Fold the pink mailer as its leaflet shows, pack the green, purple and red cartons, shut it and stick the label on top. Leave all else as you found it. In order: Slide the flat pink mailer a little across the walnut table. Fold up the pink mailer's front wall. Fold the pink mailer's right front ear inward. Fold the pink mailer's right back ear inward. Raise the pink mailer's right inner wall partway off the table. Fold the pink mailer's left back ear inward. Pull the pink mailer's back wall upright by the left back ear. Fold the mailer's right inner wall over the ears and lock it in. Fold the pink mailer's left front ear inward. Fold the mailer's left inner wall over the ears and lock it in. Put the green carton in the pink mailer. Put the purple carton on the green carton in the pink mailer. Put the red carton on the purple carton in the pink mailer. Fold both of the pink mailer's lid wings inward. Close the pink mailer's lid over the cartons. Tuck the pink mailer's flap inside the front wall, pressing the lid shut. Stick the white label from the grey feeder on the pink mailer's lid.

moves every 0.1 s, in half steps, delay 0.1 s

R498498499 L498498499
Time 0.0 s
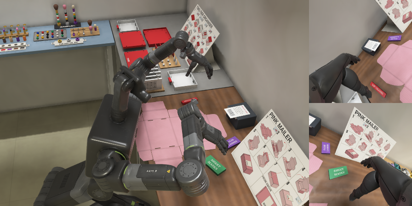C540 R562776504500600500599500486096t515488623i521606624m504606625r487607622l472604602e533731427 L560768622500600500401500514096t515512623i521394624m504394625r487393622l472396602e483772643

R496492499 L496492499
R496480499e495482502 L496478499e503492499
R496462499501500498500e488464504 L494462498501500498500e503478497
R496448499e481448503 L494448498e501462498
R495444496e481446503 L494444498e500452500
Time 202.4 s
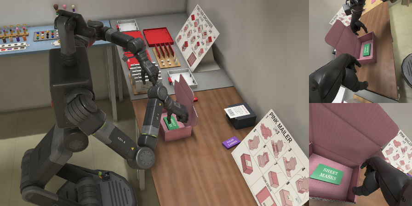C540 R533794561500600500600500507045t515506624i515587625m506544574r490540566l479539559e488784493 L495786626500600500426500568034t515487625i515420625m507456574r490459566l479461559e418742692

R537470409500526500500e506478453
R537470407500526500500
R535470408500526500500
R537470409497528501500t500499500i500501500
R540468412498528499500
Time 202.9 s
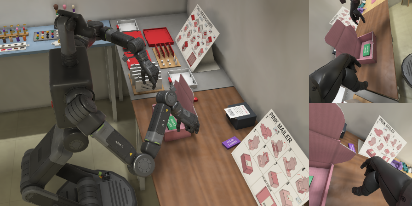C540 R542787538500600501599500483046t515505624i515588625m506544574r490540566l479539559e488779480 L495786626500600500426500568034t515487625i515420625m507456574r490459566l479461559e418741692

R543466416500526500500
R547462422500526500500
R553456427500526500500t500499500i500501500
R560452431498526499500e526458489
R557454439498524499500
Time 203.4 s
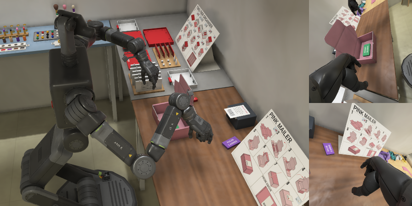C540 R555778517500600501592500460047t515505625i515589625m506544574r490540566l479539559e491772474 L495786626500600500426500568034t515487625i515420625m507456574r490459566l479461559e418741692

R535470462500516500500
R512488486
hold
hold
hold
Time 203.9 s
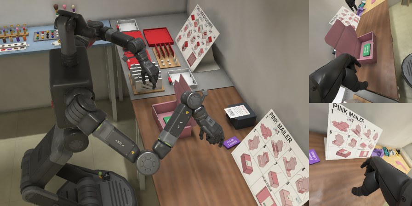C540 R563771508499600500586501449048t515504625i515590625m506544574r490540566l479539559e495766474 L495787626500600500426500568034t515487625i515420625m507456574r490459566l479461559e418742692

hold
B501500504
B504500516
B509499534
B513499550
B517499561
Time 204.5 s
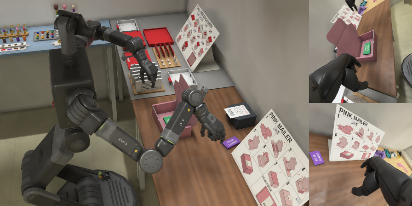C540 R566771515500600500589500454048t515504625i515590625m506544574r490540566l479539559e500766478 L493786630500600500423500564034t515487625i515420625m507456574r490459566l479461559e414742693

B518499568
B519499569
B517499564
B514499554
B510499540
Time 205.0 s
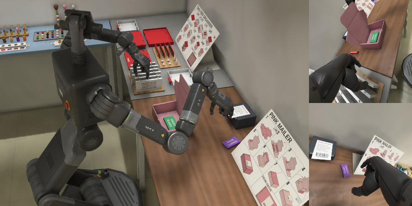C540 R581772555499600500597501475048t515504625i515590625m506544574r490540566l479539559e525766503 L484787649500600500410500544034t515487625i515420625m507456574r490459566l479461559e391741691

R495496496501500498500 B506500522
hold
hold
hold
hold
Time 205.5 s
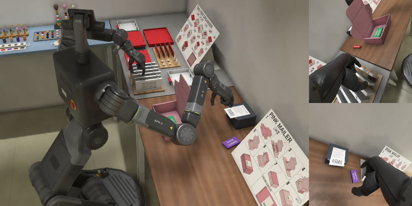C540 R583771569500600500599500483048t515504625i515590625m506544574r490540566l479539559e532767512 L479786655500600500407500537034t515487625i515420625m507456574r490459566l479461559e383741690

hold
hold
hold
hold
hold
Re509482484
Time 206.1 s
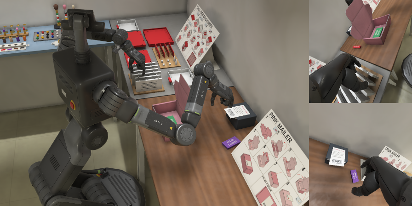C540 R583772568500600500599500483048t515504625i515590625m506544574r490540566l479539559e532767512 L479786655500600500407500537034t515487625i515420625m507456574r490459566l479461559e383742690

Re515466469
Re517456464
Re515454467
Re515452469
Re510462476
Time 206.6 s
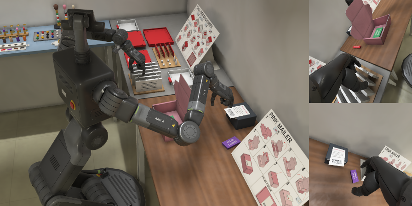C540 R583772568500600500599500483048t515504625i515590625m506544574r490540566l479539559e535758506 L479786655500600500407500537034t515487625i515420625m507456574r490459566l479461559e383741690

hold
hold
hold
hold
R510520485500516500500
R523542470500532500500
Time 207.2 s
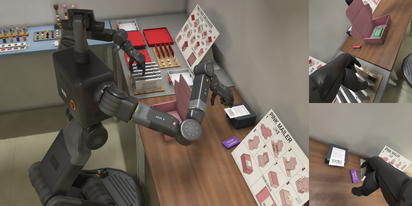C540 R583771568500600500599500483048t515504625i515590625m506544574r490540566l479539559e536754503 L479787655500600500407500537034t515487625i515420625m507456574r490459566l479461559e383741690

R528556464500538500500
R529556464500538500500
R529556466500538500500
R526556467500538500500
R523556470500540500500e497514512
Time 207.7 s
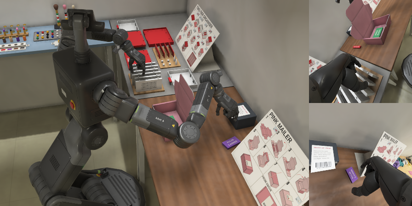C540 R591785560500600500588501453048t515504625i515590625m506544574r490540566l479539559e535759504 L479786655500600500407500537034t515487625i515420625m507456574r490459566l479461559e383741690

R522558472498540499500
R522558472499538497500
R519560473501538498500
R519562473500538500500
R517558474500536500500
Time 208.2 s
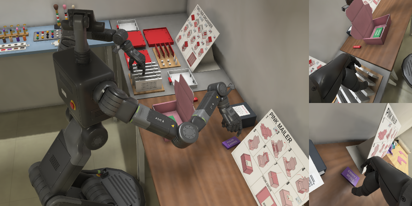C540 R597801553500600500566500425048t515504625i515590625m506544574r490540566l479539559e533763508 L479786655500600500407500537034t515487625i515420625m507456574r490459566l479461559e383742690

R509536484500522500500
hold
hold
R498496499
hold
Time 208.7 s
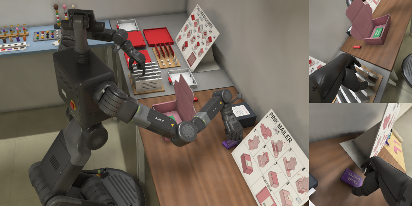C540 R599809550500600500553500415048t515504625i515590625m506544574r490540566l479539559e533766513 L479786655500600500407500537034t515487625i515420625m507456574r490459566l479461559e383742690

hold
Re505490498
Re510476491
R501496498e514468486
Re516466487
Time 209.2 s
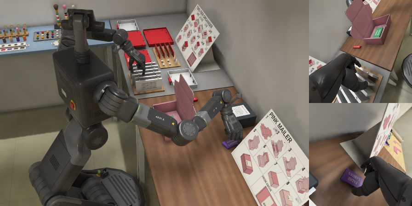C540 R599809550500600500553500415048t515504625i515590625m506544574r490540566l479539559e534763512 L479786655500600500407500537034t515487625i515420625m507456574r490459566l479461559e383741690

Re515464489
Re515464491
Re514464493
hold
hold
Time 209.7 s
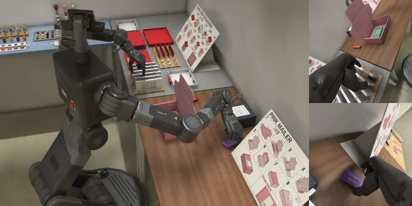C540 R599809550500600500553500415048t515504625i515590625m506544574r490540566l479539559e537754509 L479787655500600500407500537034t515487625i515420625m507456574r490459566l479461559e383742690

hold
R497516501t500502500i500497500e499500504
R497532503t500503500m500500499
R499542504t500501500i500499500m500499500
R499540504500498500500i501500500
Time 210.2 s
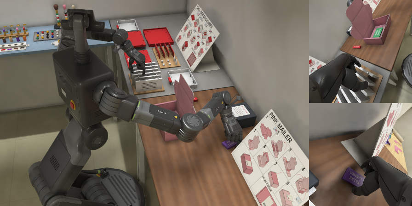C540 R599814550500600500553500415045t515506625i515587625m506544574r490540566l479539559e538754510 L479786655500600500407500537034t515487625i515420625m507456574r490459566l479461559e383741690

R499524502t501504500i501495500m500500499r500500499
Rt500501500i500498500m500501500r499500500
Rt500501500
Rt500506500i500494500m500500499r500500499l500500499
Rt501511500i501489500m500500497r500500497l500500497
Rt500501500i500499500m500499500r500500501l500500501
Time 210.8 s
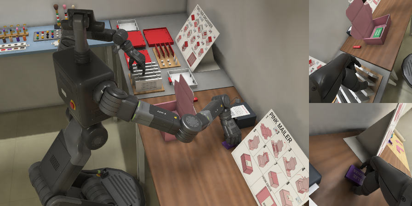C540 R599818551500600500554500416041t515508625i515584626m506544574r490540566l479539559e537756512 L479786655500600500407500537034t515487625i515420625m507456574r490459566l479461559e383741690

Rt500502500i500498500l500500501
Rt499502500i499495500m500500502r500500502
Rt500503500i500495500
Rt500504500i500495500
Rt500504500i500494500
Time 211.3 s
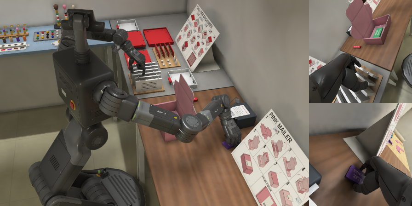C540 R599818551500600500554500416030t515515625i515576626m506544574r490540566l478539559e537756512 L479786655500600500407500537034t515487625i515420625m507456574r490459566l479461559e383741690

R498498499t500504500
Rt500501500i500498500
Rt500505499i501494499r500501499
Rt500510498i501490498m500500497r500500497l500500497
R498496499t501512498i502488497l501500497
R498480499m500500497r500500497
R499464497t501513498i501487497m500500497r500500497l501501498
